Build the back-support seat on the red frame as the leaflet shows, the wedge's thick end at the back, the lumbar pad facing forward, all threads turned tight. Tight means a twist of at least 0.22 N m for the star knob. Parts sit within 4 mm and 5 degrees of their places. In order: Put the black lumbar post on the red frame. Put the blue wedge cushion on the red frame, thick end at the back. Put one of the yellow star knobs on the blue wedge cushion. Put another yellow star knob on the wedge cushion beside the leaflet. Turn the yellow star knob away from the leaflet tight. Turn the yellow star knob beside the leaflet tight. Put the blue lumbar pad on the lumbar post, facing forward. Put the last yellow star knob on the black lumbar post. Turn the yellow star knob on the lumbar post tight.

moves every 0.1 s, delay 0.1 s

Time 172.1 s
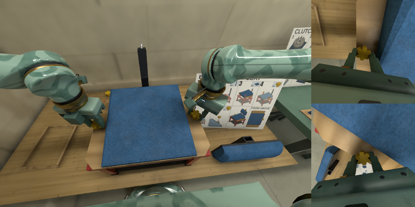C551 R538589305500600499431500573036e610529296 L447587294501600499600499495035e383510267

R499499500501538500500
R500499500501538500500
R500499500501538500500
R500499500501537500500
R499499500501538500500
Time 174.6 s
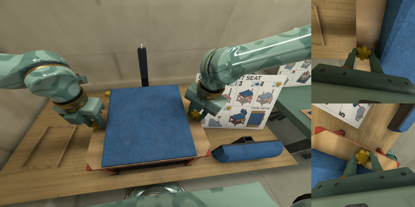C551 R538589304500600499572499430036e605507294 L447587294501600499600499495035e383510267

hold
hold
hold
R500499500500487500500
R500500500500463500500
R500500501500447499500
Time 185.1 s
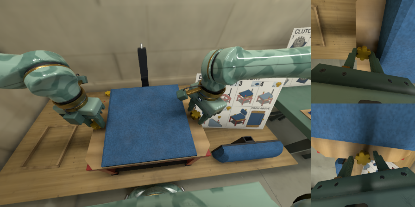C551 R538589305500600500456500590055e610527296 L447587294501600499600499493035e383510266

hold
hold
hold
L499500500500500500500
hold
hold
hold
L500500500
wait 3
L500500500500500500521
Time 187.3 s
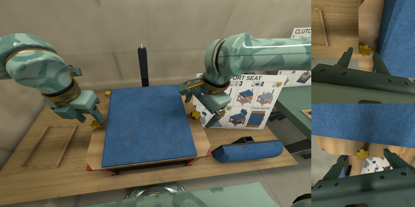C551 R538581304500600500456500590110e611522295 L444578294501600500600499494056e381506261

R499485500 L468477499500493500500
R500491499 L461481499500491501500
R500496499 L461486499500491501500
L466490499500492501500e486512476
L475493499499494501500e490512485
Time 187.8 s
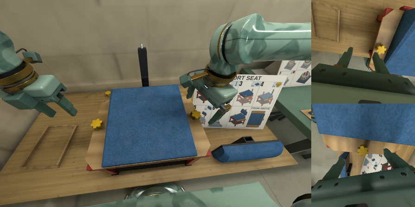C551 R538576304500600500456500590110e611520295 L425568294501600500600499509056e372510244

L484495500499496501500e494507491
L492498500500498501500e497503495
Le500498498
hold
hold
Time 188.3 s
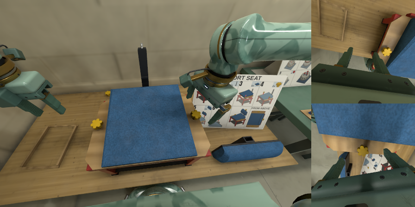C551 R538576304500600500456500590110e611520294 L421567294501600500599499512056e370512241

hold
hold
hold
R501499499
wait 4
R499500502501500501500
R498500504502501502500
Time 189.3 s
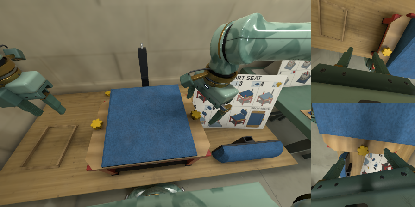C551 R538576305500600501456499590110e611520294 L421567294501600500599499512056e370511241

R498500507503501504500
R497501511505501505500e505502496
R496501514507502506500e505500495
R495499518508502507500e508502494
R495498521510501508500e509504493
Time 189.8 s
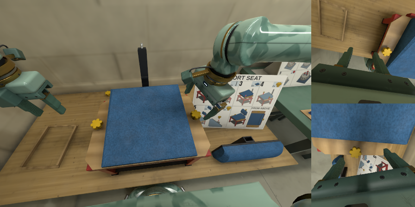C551 R536577312490599511459486590110e614521292 L421567294501600500599499512056e370511241

R495498525512501509500e508505493
R495495528513500510500e511505491
R495492531516499511500e512506489
R496488533518499511500e511506489
R498485534520498511500e513507487 L500499499
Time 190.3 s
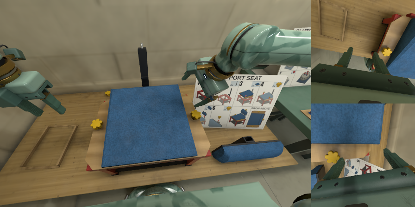C551 R533574328471589535465456582110e619524288 L421567294501600500599499512056e370511241

R500481535523496511500e513508485
R501476535525494510500e515508483
R503472532526493508500e514507483
R505470528528492506500e512507483
R506467523530490504500e513508481
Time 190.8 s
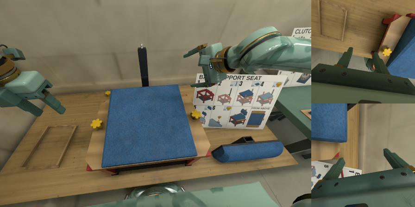C551 R533561346452558565468419548110e626527280 L421567294501600500599499512056e370511241

R507466516531489501500e512510481
R508467509532487499500e512510479
R507469502532486496500e512510478
R507472494532485492500e512508477
R506479486532484489500e511508476
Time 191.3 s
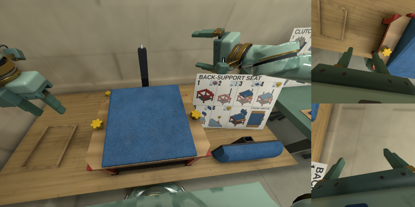C551 R537544350434518573460409487110e633532268 L421567294501600500599499512056e370511241

R505486480531483487500
R505495475530483484500
R506504471528483481500
R506515468526482478500
R508524466523482476500
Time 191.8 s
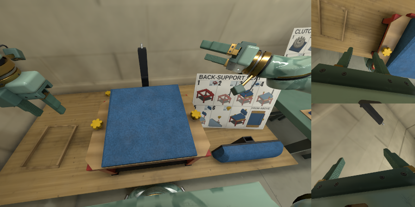C551 R540544336416506554451449429110e638536255 L421567294501600500599499512056e370511241

R511533466520482474500
R515540466517482473500
R519545467514483473500
R524548469511484472500e501504478
R529550470508485472500e501506478 Le500500500
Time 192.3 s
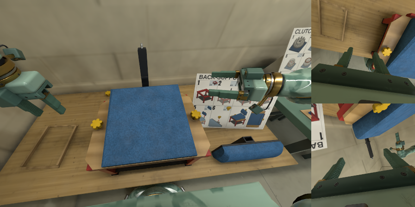C551 R550566318412535531466498406110e640539241 L421566294501600500599499512056e370511241

R533549471505486472500e500505480
R536546472503487473500e501502481
R539544473500489474500e500502483
R541540474498490475500e500502482
R541535475497491477500e499502485
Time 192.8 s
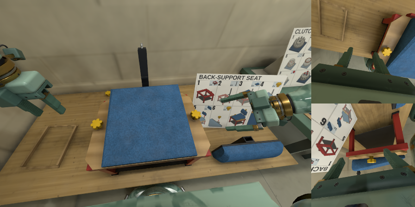C551 R570591303432572516492514401110e640541230 L421567294501600500599499512056e370511241

R540531475496493479500e498501486
R538526477496494481500e498501487
R535521479495495482500e499501488
R532517480495496485500e498500491
R528514482495497487500e499500490
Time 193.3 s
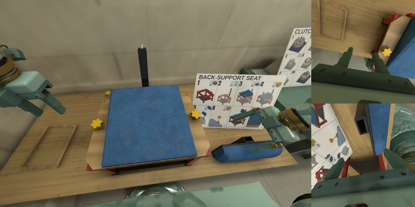C551 R591604292459591504506508401110e639542222 L421567294501600500599499512056e370511241

R524511485496498489500e498502493
R519507488496498491500e499500496
R515505490497499493500e499499496
R510503493498499495500e499500498
R505502496
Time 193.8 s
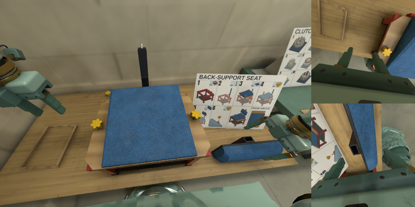C551 R601608285473596498510501401110e638542219 L421566294501600500599499512056e370511241

R502500499499500499500
hold
R500500499
hold
hold
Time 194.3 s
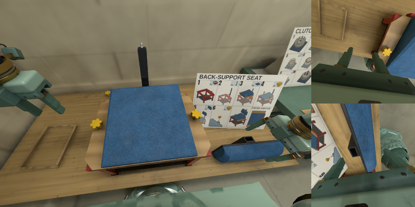C551 R601608285474596497510500401110e638541219 L421566294501600500599499512056e370511241

R499503499
R499508499
R499514499500500499500
R499519498
R498522498
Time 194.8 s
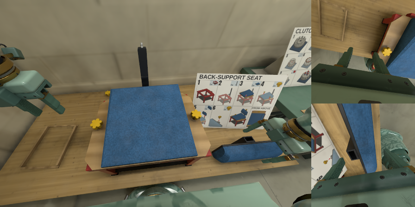C551 R601613284475597497510499401110e638541219 L421566294501600500599499512056e370511241

R499523499500499500500
R500521499e501505508
R500517499
R500512500
R500507499
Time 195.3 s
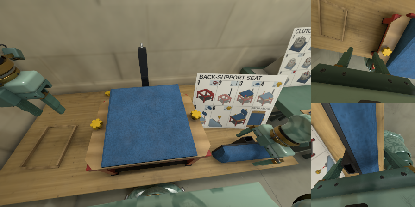C551 R601625284475597496511499401110e639543224 L421566294501600500599499512056e370511241

R500503500
hold
hold
R500499500500500500460
R500499499500500500460
R500500499500500500460
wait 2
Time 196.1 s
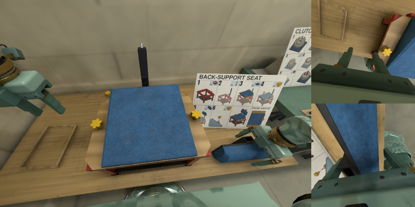C551 R601626284475597496511499401110e639543224 L421566294501600500599499512056e370511241

R500499500
R500500499500500500460
R500499500500500500490
R500499500500500500490
R500499500500500500490
hold
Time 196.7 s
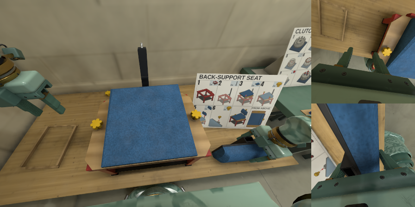C551 R601626284475597496511499401084e639543224 L421566294501600500599499512056e370511241

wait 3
R500495500
R500490499
R500482499
R500473499
R499464500e498499489
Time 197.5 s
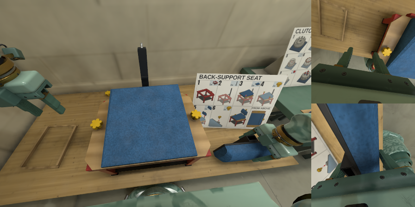C551 R601618284475597497511499401084e638541221 L421566294500600500599500512056e370511241

R498457500e498499488
R496452501e499496493
R493450503e500498501
R486450506
R480451509
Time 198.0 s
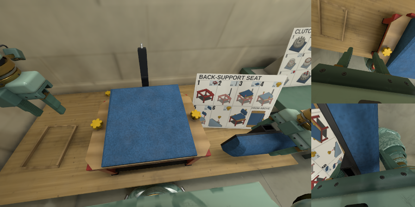C551 R598596285475597497511499401084e638541218 L421567294500600500599500512056e370511241

R474453511
R469456514
R465460516500499501500
R463462516
R462463517
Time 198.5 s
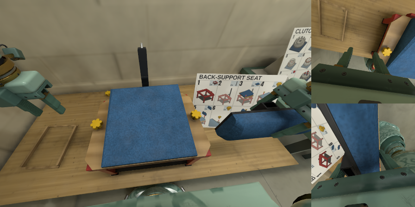C551 R580570293475597496511499401084e640536242 L421566294500600500599500512056e370511241

R461465517
R460465518500500501500e487481553
R460466517e482477550 Le500498499
R460465518e478476548
R461466518e475477544
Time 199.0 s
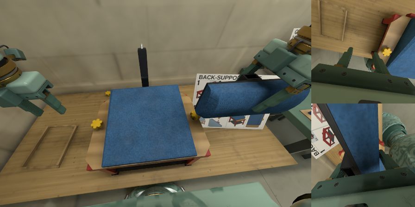C551 R561554301475597496511498401084e634528265 L421567294500600500599500512056e370511241

R460466518e470475541 Le499502500
R460466518e468475537
R460466518500499501500e465475533
R460467518e463474528
R460467518
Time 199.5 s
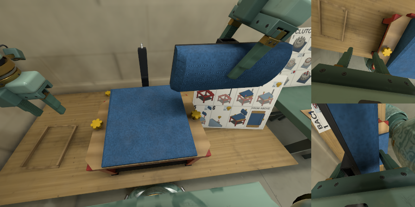C551 R537534312475597495512498401084e612511290 L421567294500600500599500512056e370511241

R460466518
R460467518
R460468519
R459469520
R458471520
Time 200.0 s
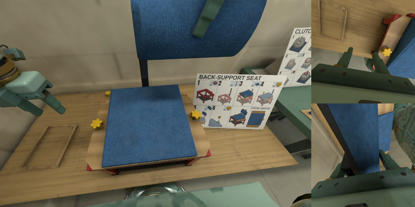C551 R514517322475597495512498401084e587497298 L421567294500600500599500512056e370512241

R457475520
R457480521
R461486520
R466491517
R476494513
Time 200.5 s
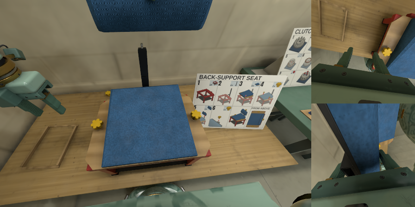C551 R492508331475597494512497401084e558489298 L421567294500600500599500512056e370511241

R485497509
R494498505
R499499502501500500500
hold
R501498499
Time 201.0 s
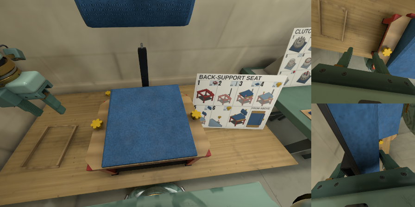C551 R487507334475597496512499401084e552489297 L421567294500600500599500512056e370512241

hold
hold
hold
R501498499
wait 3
R501502498
R501505497
R501510497499499500500
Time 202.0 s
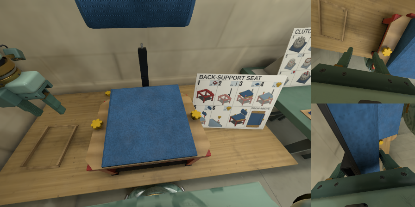C551 R487509333475597496512499401083e553489297 L421567294501600500599499512056e370512241

R500514496
R500517496
R500518496
R500517496499499499500
R501514497
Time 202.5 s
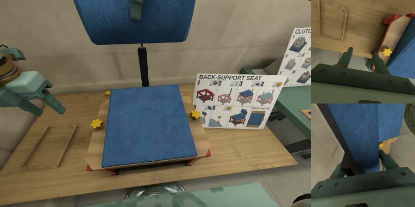C551 R487519332475597495514498401083e558495302 L421567294501600500599499512056e370512241

R500510498
R500507499
R501504499
R501505500
hold
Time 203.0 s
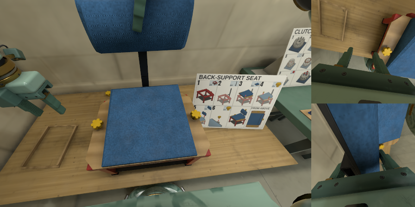C551 R487522332475597496514499401083e561497303 L421567294501600500599499512056e370512242

hold
R500500500
R500495500
R500486500
R501476498
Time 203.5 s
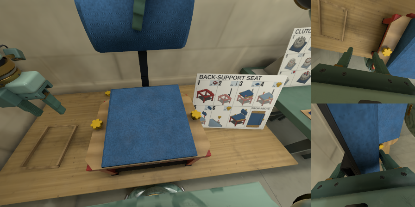C551 R487520332476597494514497401084e560496302 L421567294501600500599499512056e370512241

R501472497
R501473498
R500479500501500500500
R500485500
R501492499
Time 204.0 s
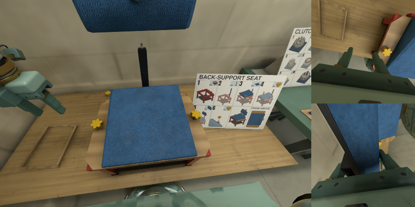C551 R487508332476597494514498401084e553488296 L421567294501600500599499512056e370512241

R501496499
hold
hold
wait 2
R500501499
R500505500
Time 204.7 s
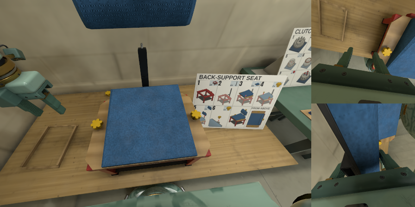C551 R487508332476597495514498401083e553488296 L421567294501600500599499512056e370512241

R500510501
R501514502499500501500
R501517502
R500518501
R500515500
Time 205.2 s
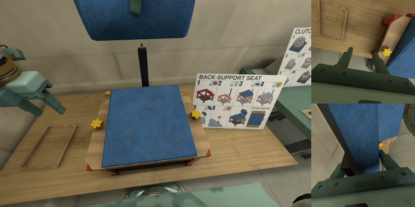C551 R487516333475597494514498401083e557493301 L421567294501600500599499512056e370512241

R500513499
R501510499
R501507499
R501504499
R500502499
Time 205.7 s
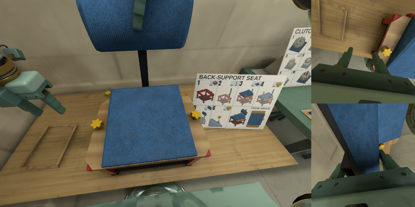C551 R487522333475597494514498401083e559496303 L421567294501600500599499512056e370512241

hold
hold
R501498499
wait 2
R500500499
R500503499
R501508499
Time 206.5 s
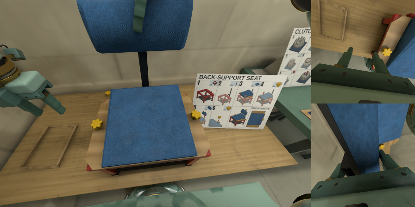C551 R487523333475597494514498401083e560497303 L421567294501600500599499512056e370512241

R501513499e506514507
R500519499e507517508
R500525499499500500500e508518508
R500528498e508518508
R500530498e510520507
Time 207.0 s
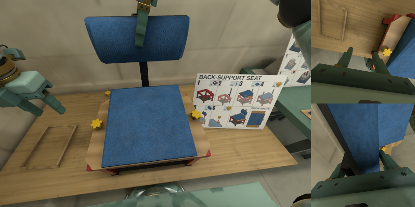C551 R487532333475597494514498401083e563504307 L421567294501600500599499512056e370512241

R501530499e509517506
R501529499e506518506
R500523498e505514504
R500517498
R501510499
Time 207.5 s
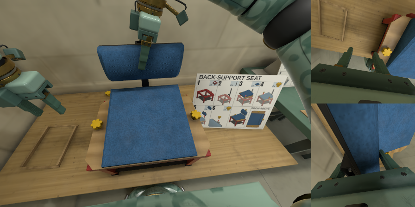C551 R487550332475597494514498401083e567515311 L421567294501600500599499512056e370512241

R500505499
R500501499
hold
hold
hold
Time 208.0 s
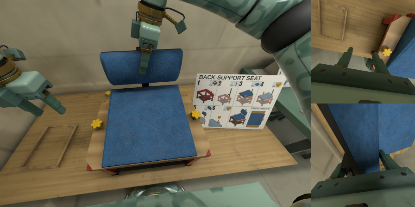C551 R487552332475597494514497401083e567516311 L421567294501600500599499512056e370512241

R500499499
R500500499
R500501499
R500502499
R500498499
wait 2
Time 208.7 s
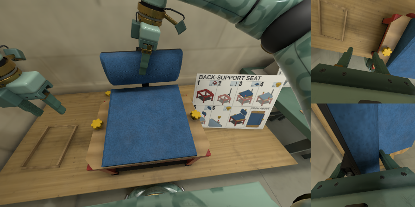C551 R487552332475597494514497401083e567516311 L421567294501600500599499512056e370512241

hold
hold
hold
R500500500500500500527
hold
hold
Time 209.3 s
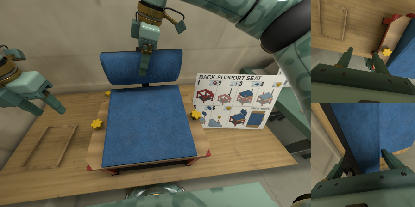C551 R487552333475597494514498401110e567516311 L421567294501600500599499512056e370512241

hold
R501498499 L500500501
R501495499 L500503506501500500500
R500490499 L499508513502499501500
R501483499 L498514522503499501500
R504477498 L498519530504499501500
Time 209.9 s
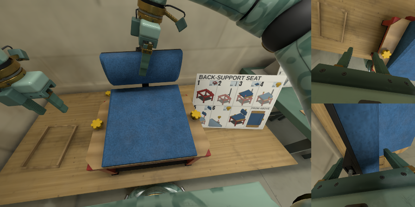C551 R487549332475597494514497401110e567513310 L421570298500600502599500513056e371512245

R510475497500500499500 L498523538505498502500
R518475494501500498500 L497526543506497502500
R529479492501500497500 L497528544506497502500
R538484489501500496500 L497528544506498502500
R545489487501500495500 L497527544507498502500
